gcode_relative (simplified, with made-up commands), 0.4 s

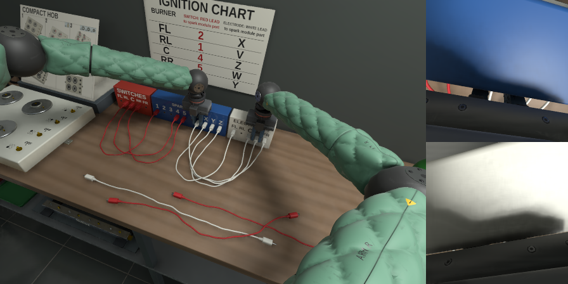R 942 -311 54, 1 0 -100, -3 -100 0, 19. L 952 -48 55, 11 0 -99, -4 -100 0, 19. Base. Camera 231 -292 663, 71 16 -69, 29 -96 7

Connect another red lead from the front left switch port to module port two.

T1 G91 G1 X-15.9 Y-7.8 Z31.8 A0.1 B0.0 C-3.0 S19.1
T2 G91 G1 X-22.5 Y6.1 Z31.7 A0.1 B0.1 C3.2 S19.1
M100 (base) -0.3 0.0 0.0
